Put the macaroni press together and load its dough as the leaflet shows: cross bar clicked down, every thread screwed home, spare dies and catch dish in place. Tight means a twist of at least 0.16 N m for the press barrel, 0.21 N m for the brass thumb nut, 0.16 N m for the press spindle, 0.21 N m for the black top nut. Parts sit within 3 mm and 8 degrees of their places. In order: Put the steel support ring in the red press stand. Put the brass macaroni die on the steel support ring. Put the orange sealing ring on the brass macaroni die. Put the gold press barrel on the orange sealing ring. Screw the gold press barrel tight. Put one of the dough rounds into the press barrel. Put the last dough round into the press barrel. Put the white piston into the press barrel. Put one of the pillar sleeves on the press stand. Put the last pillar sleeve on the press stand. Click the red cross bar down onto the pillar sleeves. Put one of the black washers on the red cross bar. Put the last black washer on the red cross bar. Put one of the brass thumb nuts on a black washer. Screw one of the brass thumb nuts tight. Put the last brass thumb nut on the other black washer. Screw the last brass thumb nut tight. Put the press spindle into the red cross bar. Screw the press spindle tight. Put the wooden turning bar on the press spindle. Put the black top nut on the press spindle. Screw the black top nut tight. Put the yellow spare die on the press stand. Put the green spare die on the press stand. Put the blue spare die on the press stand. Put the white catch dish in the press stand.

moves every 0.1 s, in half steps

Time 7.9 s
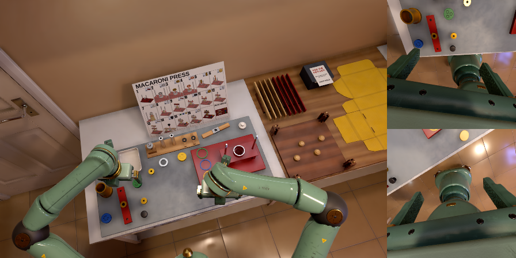C565 R505735296500600500600500497110e575690279 L421737311500600500600500498110e370702264

hold
R500494497 L500492497e501486493
R500480497e500484494 L500480497e505460483
R501472496e499474492 L500472497e507448480
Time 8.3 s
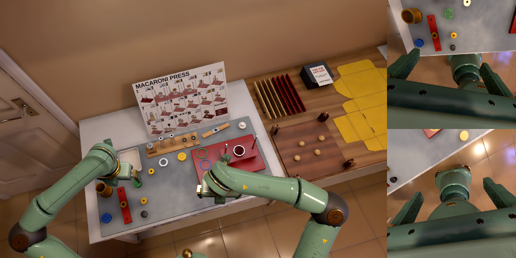C565 R505732296500600500600500498110e575688278 L421734311500600500600500498110e371697262

R500478497e498478493 L500478497e506456484
L500492500e505476491
R500502503 L500500503e503492497
hold
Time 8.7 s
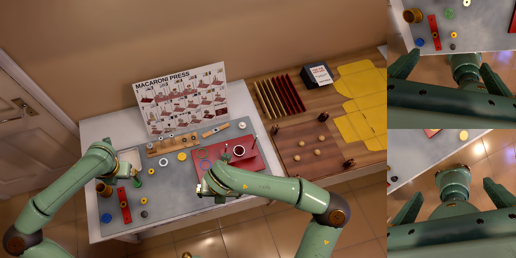C565 R505731297500600499600500497110e575685277 L421732311500600500600500498110e372691260

hold
hold
hold
B502497502
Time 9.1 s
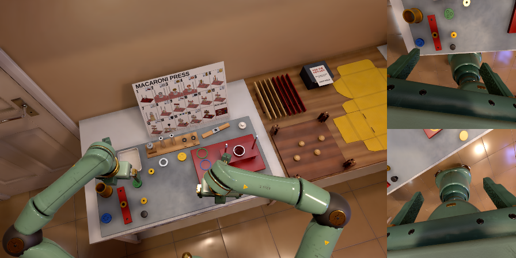C565 R505731296500600500600500497110e575685277 L421732311500600500600500498110e372691260

L500500500 B505492505
B508486509
B511481512
B514477514
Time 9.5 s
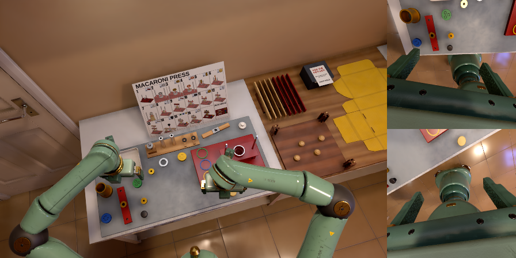C565 R509731301500600500600500501110e578685283 L424732313500600500600500501110e376691260

B517473517
B519469520
B521466522
B523464524
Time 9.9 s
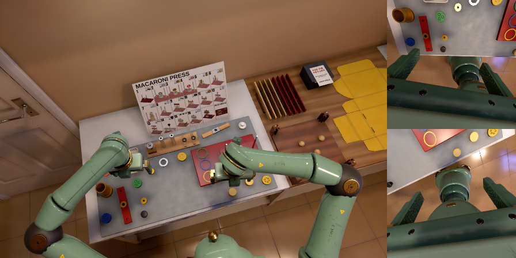C565 R516731311500600500600500507110e587685296 L431732317500600500600500507110e386691262

B525462525
B525460525
B525460525
B525461525
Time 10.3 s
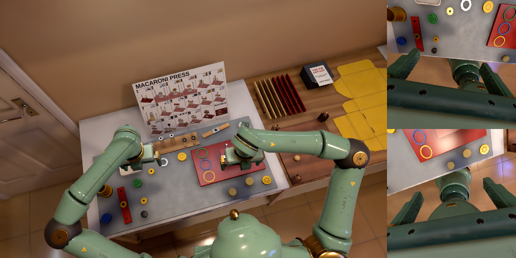C565 R525731324500600500599500515110e596685315 L440732324500600500599500515110e399691265

B524461525
B523463524
B521466522
B519469519
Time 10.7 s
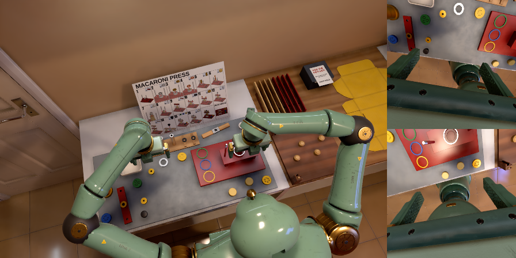C565 R532731336500600500598500522110e603685332 L447732330500600500598500522110e410691268

B517473517
B514478515
B511482511
B508487508
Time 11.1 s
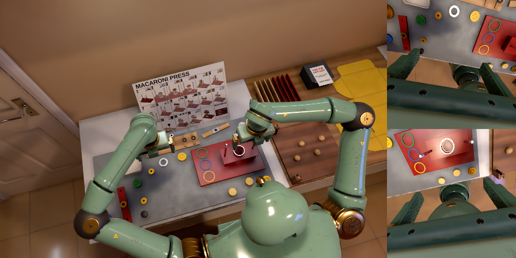C565 R535731343500600500597500526110e607685344 L450732334500600500597500526110e417691271

B504492505
hold
hold
hold
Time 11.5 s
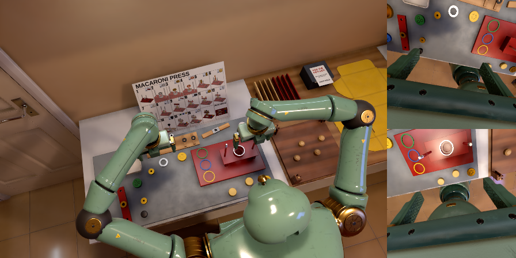C565 R536731344500600500596500526110e608685346 L451732334500600500596500527110e419691271

hold
hold
hold
hold
R522508506500502500500 L496520507500504500460
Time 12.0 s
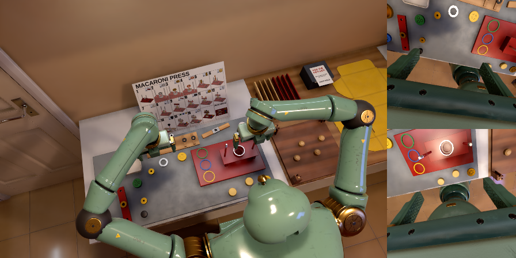C565 R536731344500600500597500526110e608685346 L451732334500600500596500527110e419691271

R548520516500506500500 L494544516500510500460
R568530526500510500500 L492564525500518500460
R580534528500512500500 L490578529500522500483
R587538529500514500500 L488584529500526500500
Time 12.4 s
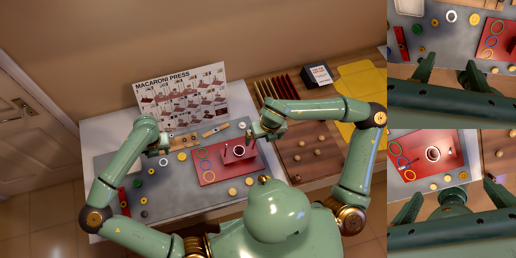C565 R549737349500600500598500519110e622690346 L449746339500600499599500515057e417699275

R588538530499516499500 L488586529501528501500
R588540530499518499500 L488590529503530500500
R587540532501518499500 L489590528503532500500
R585540530501518499500 L489590525501532501500
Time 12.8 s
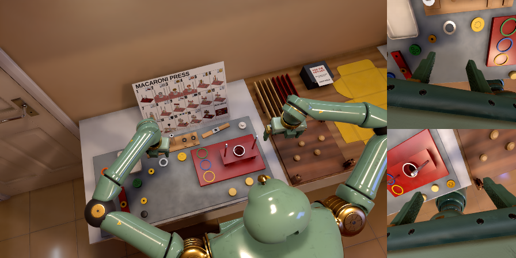C565 R569746356499600500600501506110e640698341 L446766345500600500600500492057e415711281

R587542529499518499500 L490590523501532501500
R587546529499516499500 L491592522501530499500
R584546529501516499500 L493590517501528499500
R577548528501514499500 L495586512501524501500
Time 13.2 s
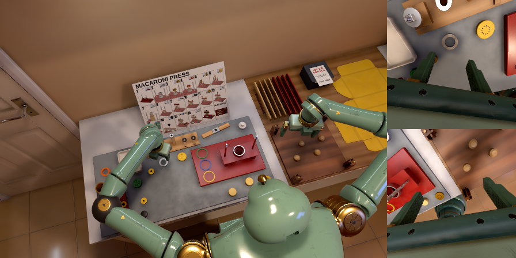C565 R588756363499600499600501493110e655707334 L444786350500600499595499469057e415723285

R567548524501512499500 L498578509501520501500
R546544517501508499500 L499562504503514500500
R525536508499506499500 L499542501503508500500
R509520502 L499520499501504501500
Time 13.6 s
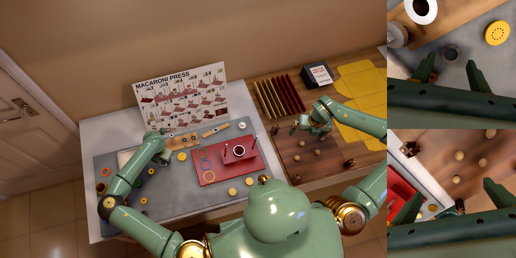C565 R598766367499600499599500486110e661714329 L444800351500600500591500459057e416731287

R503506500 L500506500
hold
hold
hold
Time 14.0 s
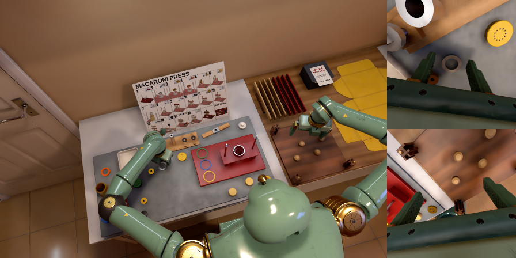C565 R599767367500600499599500486110e661714329 L444801351499600500591501458057e416731287

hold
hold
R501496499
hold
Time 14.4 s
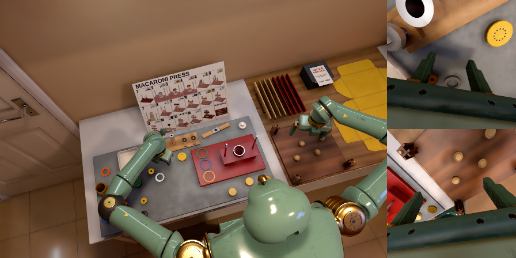C565 R599767367500600499599500486110e661714329 L444801351499600500591501458057e416731287

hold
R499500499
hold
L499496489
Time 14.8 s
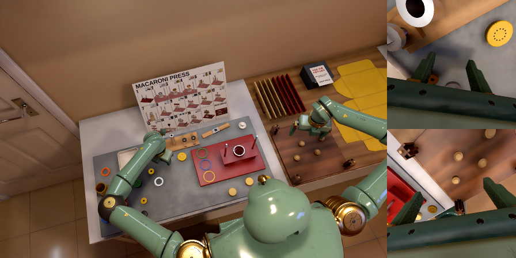C565 R599767367500600499599500486110e661714329 L444801351499600500591501458057e416731287

L495494469
L491492450
L489488431
L487490424499500499500
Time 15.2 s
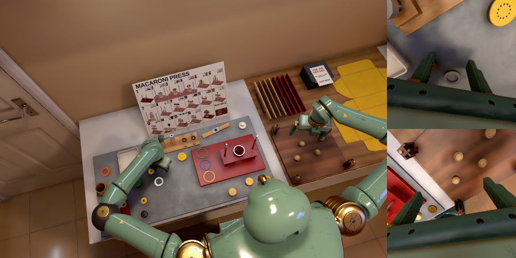C565 R599767367500600499599500486110e661714329 L442799341499600501591501458057e412730277

L487494427
L491500441
L493510459
L496512478
